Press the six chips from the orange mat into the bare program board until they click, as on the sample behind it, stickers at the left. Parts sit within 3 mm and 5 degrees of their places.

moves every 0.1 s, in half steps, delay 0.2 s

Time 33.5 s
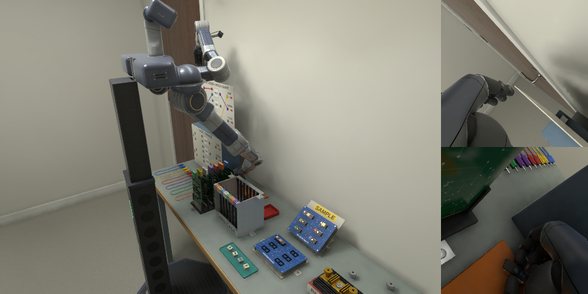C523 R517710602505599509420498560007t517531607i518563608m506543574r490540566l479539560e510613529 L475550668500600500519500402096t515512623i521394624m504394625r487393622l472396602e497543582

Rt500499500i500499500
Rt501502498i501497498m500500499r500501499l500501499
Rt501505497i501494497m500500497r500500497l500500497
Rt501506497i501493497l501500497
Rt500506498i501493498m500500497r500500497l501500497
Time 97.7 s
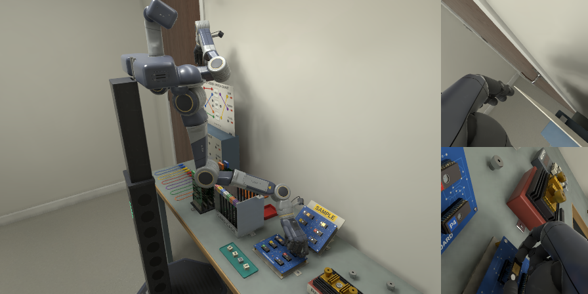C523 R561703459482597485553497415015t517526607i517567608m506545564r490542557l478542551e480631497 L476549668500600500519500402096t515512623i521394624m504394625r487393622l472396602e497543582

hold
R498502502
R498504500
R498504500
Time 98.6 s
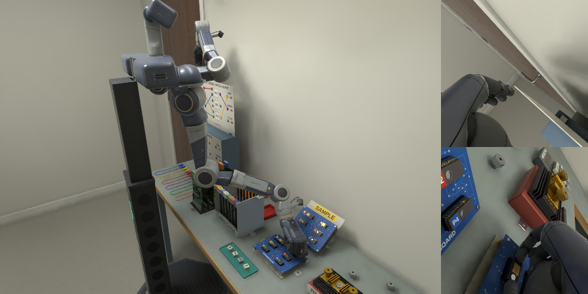C523 R561704460483598486552497415015t517526607i517566608m506545564r490542557l478542551e480631497 L476549668500600500519500402096t515512623i521394624m504394625r487393622l472396602e497543582

Rt500501499i500498499m500500501r500500499
R498498500t501499500i500501500m500500501r500499500
Rt500497500i499502500
Rt500496500i500503500
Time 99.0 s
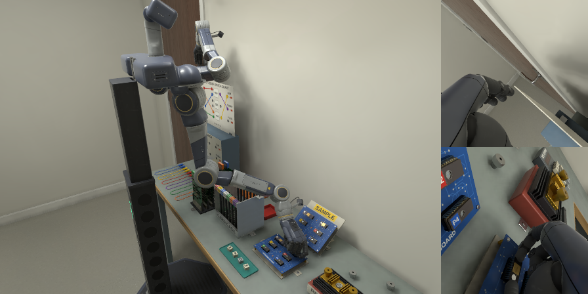C523 R561704460483598486552497415015t516526606i518566607m506545563r490543556l478542551e480631497 L476549668500600500519500402096t515512623i521394624m504394625r487393622l472396602e497543582

Rt499495500i499504500
Rt499495500i499506500m500499505r500498503l501498502
Rt500497500m500498507r500499506l500499503
Rm500498508r500499505l501498506
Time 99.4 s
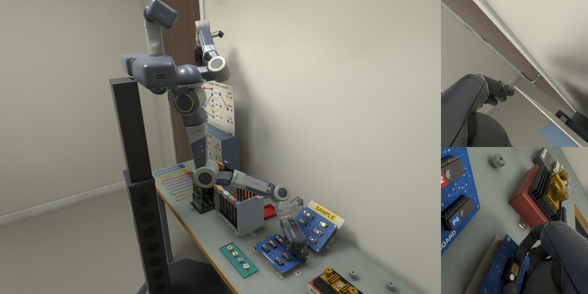C523 R561704460483598486552497415020t516522606i518570608m506545564r490542556l478542551e480631497 L476549668500600500519500402096t515512623i521394624m504394625r487393622l472396602e497543582

Rm500500506l500499505
Rr500500502l500500503
Rr500500502l500500502
R498498502r500500502
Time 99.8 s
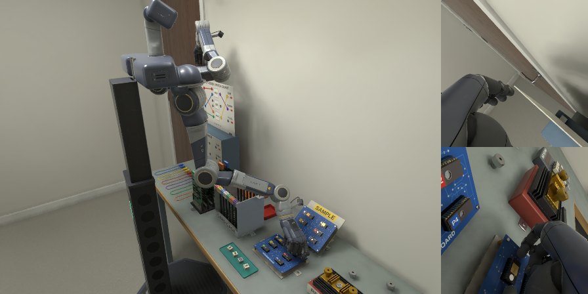C523 R561704460483598486552497415024t516520606i517575608m506543572r490541562l479540557e480631497 L476549668500600500519500402096t515512623i521394624m504394625r487393622l472396602e497543582

R498494502r500500502
R498488500t501499500r500500502l500500501
R500478498502494500500
R502470494502484498500m500500501l500499501
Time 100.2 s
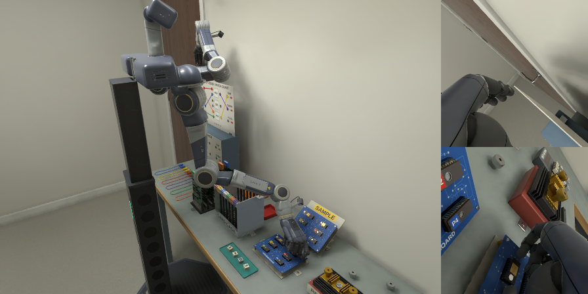C523 R561704460483598486552497415025t516519606i517575608m506544574r490541564l479540559e480631497 L476549668500600500519500402096t515512623i521394624m504394625r487393622l472396602e497543582

R504470492502476496500t499500500
R505476490504470496500
R503480490504468496500
R503482490502466496500
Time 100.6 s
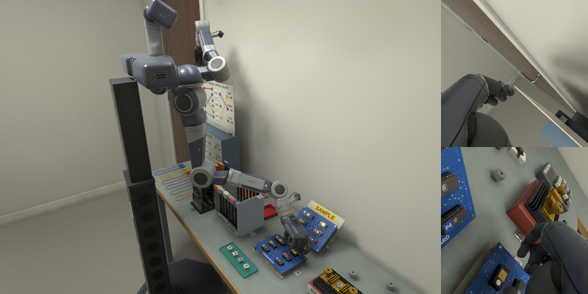C523 R563698459486598486564498423025t517519606i517575608m506544574r490541565l478539560e476632498 L476549668500600500519500402096t515512623i521394624m504394625r487393622l472396602e497543582

R502484492502464496500
R501488492504466496500
R501490492504466494500
R498492494502464494500
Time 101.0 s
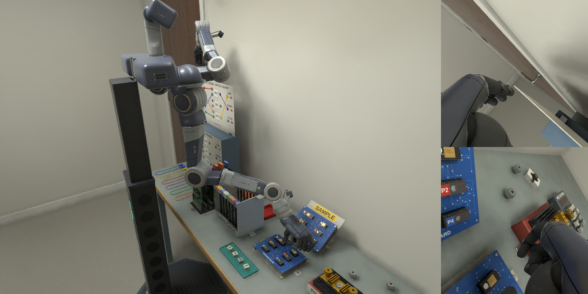C523 R564695457492599486580498440025t516519606i517575608m506544575r490541565l478539560e471632499 L476549668500600500519500402096t515512623i521394624m504394625r487393622l472396602e497543582

R494494496502464496500
R494494496504466496500
R494494496504466496500
R492496496504464494500
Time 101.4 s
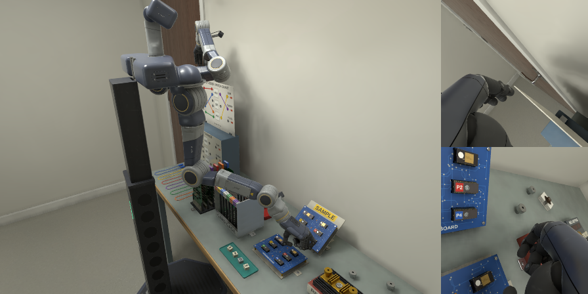C523 R564693455499599488594496466025t516519606i517575608m506544575r490541565l478539560e469632500 L476549668500600500519500402096t515512623i521394624m504394625r487393622l472396602e497543582

R490496497504464494500
R490496497502464494500
R490498497504464496500
R488498499504464496500
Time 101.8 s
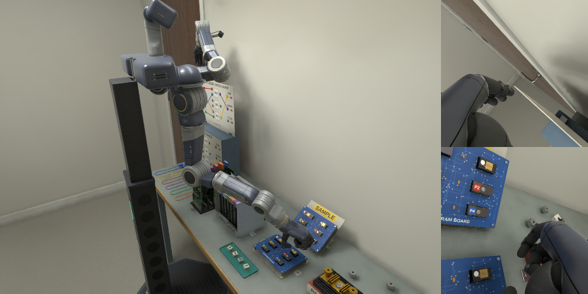C523 R563692454506599492599493492025t516519606i517575608m506544575r490541565l478539560e469632500 L476549668500600500519500402096t515512623i521394624m504394625r487393622l472396602e497543582

R486498501504466494500
R484498501504466494500
R482500501506464496500
R480500501506466496500
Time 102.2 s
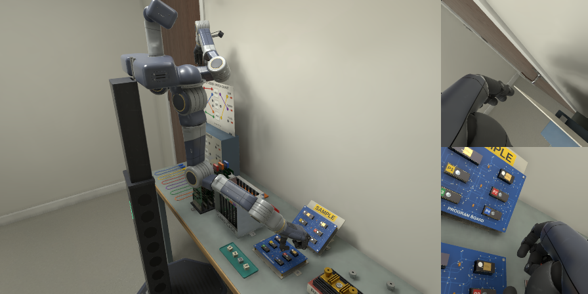C523 R561692454511599497598489518025t516519606i517575608m506544575r490541565l478539560e472632498 L476549668500600500519500402096t515512623i521394624m504394625r487393622l472396602e497543582

R478498501506468494500
R480498503506470494500
R482500503504476496500
R484500503502482500500
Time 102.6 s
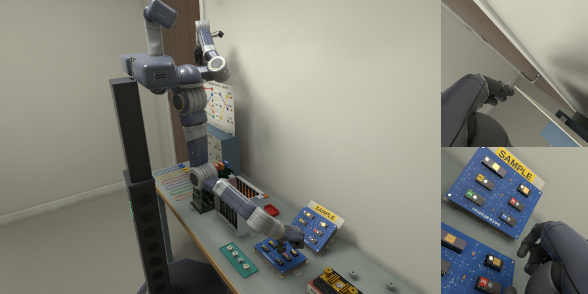C523 R557692455515599505590484542025t516519606i517575608m506544575r490541565l478539560e476632494 L476549668500600500519500402096t515512623i521394624m504394625r487393622l472396602e497543582

R490498501502490500500
hold
hold
hold
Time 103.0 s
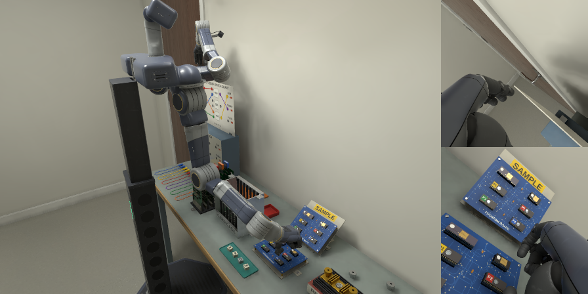C523 R554692455515598509584483551025t516519606i517575608m506544575r490541565l478539560e478631491 L476549668500600500519500402096t515512623i521394624m504394625r487393622l472396602e497543582

Rt504502501i500503502m500500501
Rt526515504i499519507m499501516r500499507l501500501
Rt545535497i501542505m497526544r498507532l500500514
Rt548554483i505558491m497578545r494547554l493524541
Rt526563469i509544488m499600517r491592535l482564537
Rt499555467i508525487m501586484r490595502l478582510
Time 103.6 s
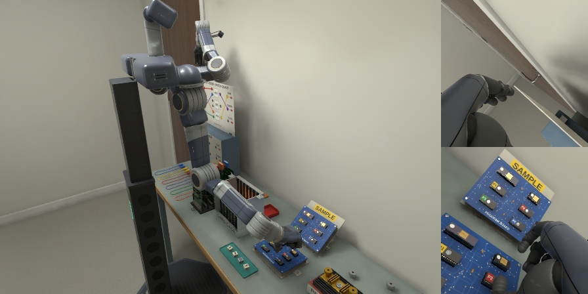C523 R554692455515598509584483551023t540531611i516593615m505545593r491539575l479538563e479631491 L476549668500600500519500402096t515512623i521394624m504394625r487393622l472396602e497543582

Rt488534479i506509493r499563478l486563487
Rt494512491i502501500m500513489l495527484
Rt497496504i495479517m499480513r503498502l501505496
Rt493479513i491446528m499431520r503451520l503479513
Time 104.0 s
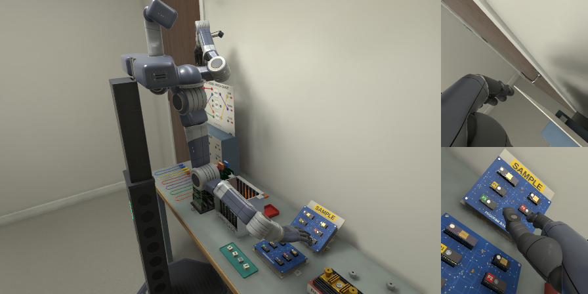C523 R554692455515598509584483551031t564598576i525639601m504650606r480637605l459615593e479631491 L476549668500600500519500402096t515512623i521394624m504394625r487393622l472396602e497543582

Rt480465514i492419522m501400489r506409501l511438511
Rt468455503i497429508m502418459r507409463l517421482
Rt471463494m502458451r505445451l514441462
Rt480475495i501485497l510477461
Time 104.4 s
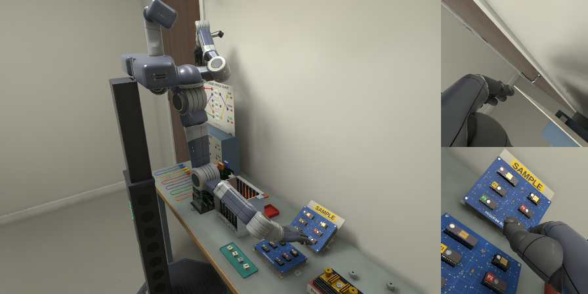C523 R554692455515598509584483551003t556590585i518607623m503608625r484615617l461610597e479631491 L476549668500600500519500402096t515512623i521394624m504394625r487393622l472396602e497543582

Rt490489495i500495499
Rt496497497i500498499r500500494
R498508502t498498497i500498499r500501495l500500498
R496526500t498499499i500499500
